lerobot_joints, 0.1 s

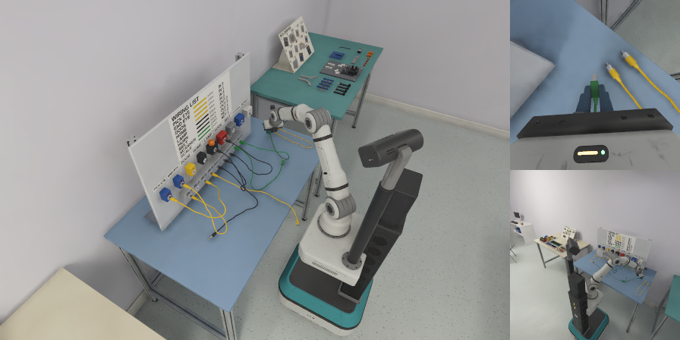R joints 34 35 89 -3 27 13, 631 -393 48, 38 -28 -88, -69 -72 -6, 14. Torso joints 349. Base. Camera -20 948 1254, 34 -60 -72, -87 -49 0
{"j1.pos": 34.1, "j2.pos": 35.3, "j3.pos": 89.2, "j4.pos": -3.1, "j5.pos": 27.4, "j6.pos": 12.9, "grip.pos": 13, "t1.pos": 348.9, "forward.pos": 0.0, "left.pos": 0.0, "turn_left.pos": 0.0}

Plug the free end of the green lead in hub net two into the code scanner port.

{"j1.pos": 37.0, "j2.pos": 32.7, "j3.pos": 90.0, "j4.pos": 22.4, "j5.pos": 30.5, "j6.pos": -11.7, "grip.pos": 0, "t1.pos": 348.9, "forward.pos": -0.1, "left.pos": 0.0, "turn_left.pos": 0.0}
